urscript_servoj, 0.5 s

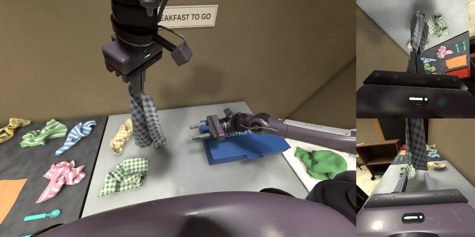R joints 66 77 -99 112 -10 49 49, 397 -120 208, 0 99 -17, 100 0 0, 44. L joints 165 6 -119 104 -77 55 40, 400 56 471, 21 24 -95, -78 63 -2, 2. Torso joints 764. Base. Head -8 52. Camera 130 -12 668, 61 -8 -79, -14 -99 0
servoj([1.1489, 1.3465, -1.7235, 1.9631, -0.1692, 0.8564, 0.8616]) # right
rq_move(152) # right
servoj([2.8737, 0.1084, -2.0683, 1.8096, -1.3430, 0.9581, 0.7031]) # left
rq_move(250) # left
set_torso([0.764])
set_base([0.000, 0.000, 0.0000])
set_head([-0.1392, 0.9057])

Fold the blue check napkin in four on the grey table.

servoj([1.1494, 1.3475, -1.7233, 1.9646, -0.1696, 0.8560, 0.8619]) # right
servoj([2.8170, 0.1940, -2.0827, 1.7697, -1.3348, 1.0455, 0.8717]) # left
rq_move(246) # left
set_base([0.000, 0.000, 0.0002])
